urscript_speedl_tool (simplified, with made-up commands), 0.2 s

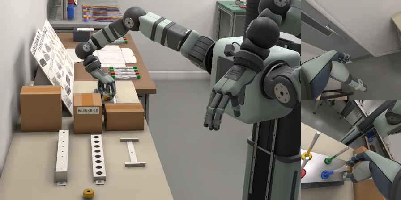R -150 651 1888, 0 100 0, 89 0 -45, 24, tips 13 21 104, 20 56 105, 6 57 105, -8 35 48. L 172 387 1009, 0 100 0, 72 0 69, 81, tips 13 10 103, 18 -89 104, 3 -89 105, -11 -90 102. Base. Camera 718, 1 33 94, 100 -4 0

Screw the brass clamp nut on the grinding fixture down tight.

right: speedl(in_tool([0.000, 0.000, 0.000, 0.00, 0.00, 0.00]), a=5)
right: rq_move(228)
right: set_thumb([0.000, 0.005, -0.001])
right: set_index([0.004, -0.005, 0.001])
right: set_middle([0.000, 0.000, 0.000])
right: set_ring([-0.005, 0.006, -0.005])
left: speedl(in_tool([0.000, 0.000, 0.000, 0.00, 0.00, 0.00]), a=5)
left: rq_move(0)
left: set_thumb([0.000, 0.000, 0.000])
left: set_index([0.000, 0.000, 0.000])
left: set_middle([0.000, 0.000, 0.000])
left: set_ring([0.000, 0.000, 0.000])
set_base([0.000, 0.000, 0.00])
